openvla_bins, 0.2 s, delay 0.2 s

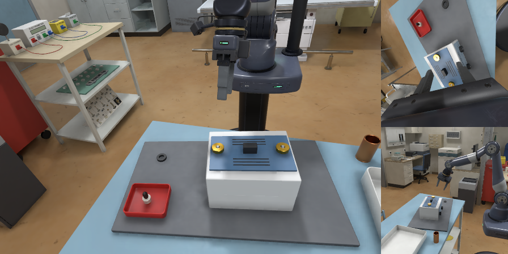R 81 -83 538, -3 94 35, 31 -33 89, 60. Base. Camera 1345, -12 -77 -63

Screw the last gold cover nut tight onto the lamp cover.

128 128 128 128 128 128 140 128 128 128
